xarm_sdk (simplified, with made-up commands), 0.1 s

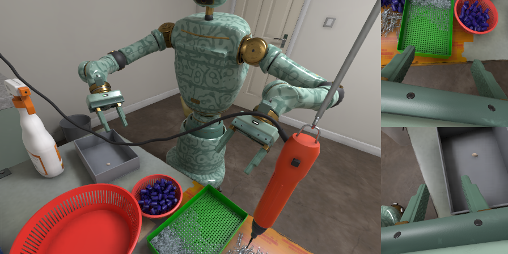R 642 -18 819, 15 70 -70, 98 -21 0, 51. L 573 383 866, 69 -18 -70, -24 -97 0, 88. Camera 953 473 1177, -72 -44 -53, -57 81 10
right.set_servo_cartesian([641.5, -17.8, 819.4, 179.7, -45.8, 78.0])
right.set_gripper_position(394)
left.set_servo_cartesian([573.1, 383.2, 865.5, 179.7, -45.8, -14.0])
left.set_gripper_position(678)

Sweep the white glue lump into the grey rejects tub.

right.set_servo_cartesian([628.9, -51.0, 845.8, 179.8, -45.8, 77.9])
right.set_gripper_position(579)
left.set_servo_cartesian([573.0, 383.0, 865.5, 179.7, -45.8, -14.0])
